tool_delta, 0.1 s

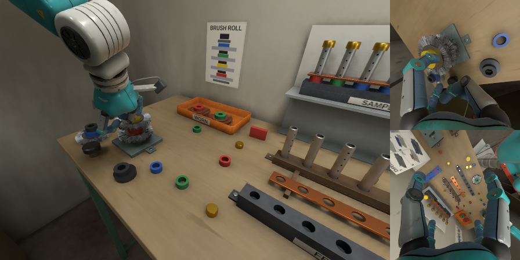R 369 -250 30, 0 100 0, -89 0 46, 126, tips 0 -73 123, 72 0 123, 0 72 123, -72 0 123. L -169 203 360, -14 91 40, 87 30 -38, 8, tips 0 -23 85, 45 0 124, 0 -45 123, -19 0 91. Base. Head 28 31. Camera 309, 0 52 85, 100 0 0

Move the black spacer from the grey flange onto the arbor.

R500500500r500500500 L454527500501501501499t500499500i500500500m500499501r500500500 B500500500 E499500
